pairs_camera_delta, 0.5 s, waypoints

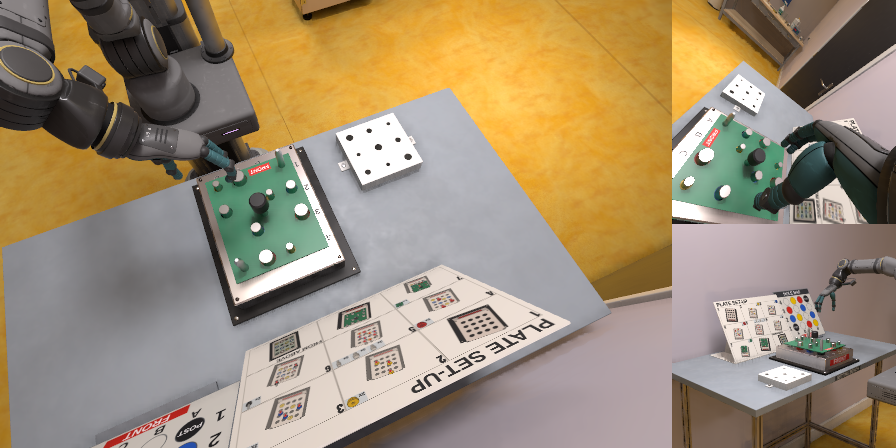R -200 -77 499, 1 37 93, 100 -4 0, 65, tips 12 1 105, 17 78 106, 3 78 106. Base. Camera 660, -1 -37 -93

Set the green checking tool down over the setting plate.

position x=-12 y=-2 z=-6 rotation rx=+0.2 ry=-0.1 rz=+0.2 grip=+1 thumb thumb_x=+0 thumb_y=+0 thumb_z=+0 index index_x=+0 index_y=+0 index_z=+0 middle middle_x=+0 middle_y=+0 middle_z=+0 | base forward=+0 left=+0 turn_left=+0.0
